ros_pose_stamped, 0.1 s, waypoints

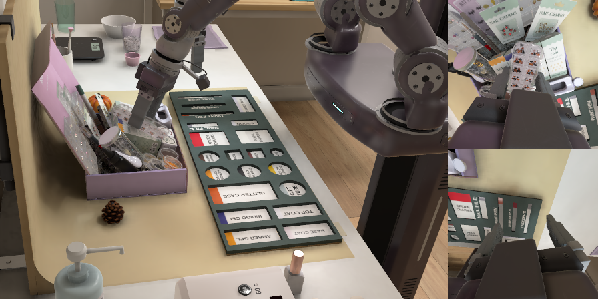R 415 -270 128, 0 0 -100, 30 -95 0, 94. L 556 -36 97, 34 0 -94, -52 -83 -19, 57. Base. Camera 694 1006 674, -26 -81 -52, -96 25 9
right_pose: {position: {x: 0.4154, y: -0.2701, z: 0.1283}, orientation: {x: -0.988, y: -0.153, z: 0.001, w: 0.001}}
right_gripper: {position: 0.0940}
left_pose: {position: {x: 0.5555, y: -0.0361, z: 0.0973}, orientation: {x: -0.943, y: 0.284, z: -0.168, w: 0.049}}
left_gripper: {position: 0.0567}
base: {forward: 0.0000, left: 0.0000, turn_left: 0.000}

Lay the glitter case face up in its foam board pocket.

right_pose: {position: {x: 0.4159, y: -0.2708, z: 0.1275}, orientation: {x: -0.989, y: -0.150, z: 0.002, w: 0.001}}
left_pose: {position: {x: 0.5532, y: -0.0346, z: 0.1092}, orientation: {x: -0.945, y: 0.280, z: -0.164, w: 0.049}}
left_gripper: {position: 0.0534}
base: {forward: 0.0005, left: 0.0006, turn_left: -0.001}
